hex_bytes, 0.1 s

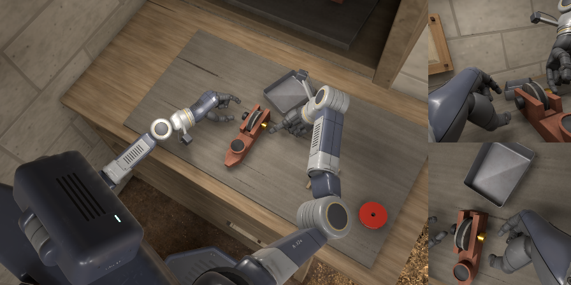R 29 1094 565, -82 53 -20, 36 76 53, 25, tips 15 19 124, 15 74 126, 6 44 74, -10 40 66, -21 39 60. L -99 1093 642, 77 63 12, -43 64 -63, 24, tips 15 -20 124, 15 -74 126, 6 -44 75, -10 -40 66, -22 -40 60. Base. Camera 1165, -13 89 43, 99 14 0

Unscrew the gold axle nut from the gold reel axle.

84082C84B7D68037DEBDE80080080080080080080080080080080080080080080083D81A857838811816BEE800800800800800800800800800800800800800800800800800800
